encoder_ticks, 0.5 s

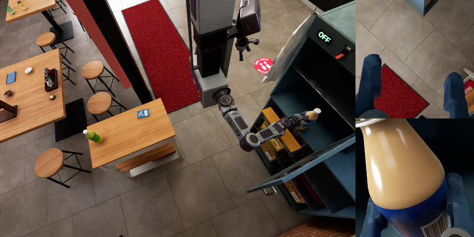R joints 99 89 63 109 -9 20 87, 503 -419 262, 99 -1 -16, -1 -100 0, 66. L joints 157 29 83 119 69 -45 137, 280 70 409, 30 -18 -94, -81 -57 -15, 72. Torso joints 658. Base. Camera -270 -711 1311, 1 46 -89, 96 -25 -12
3174,3059,2764,3284,1940,2278,3043,66,3837,2373,2994,3407,2829,1536,3607,72,658,0,0,2048

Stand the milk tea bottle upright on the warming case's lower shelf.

3124,2783,2752,2990,1903,2223,3154,57,3836,2373,2994,3407,2828,1536,3606,72,658,0,0,2048
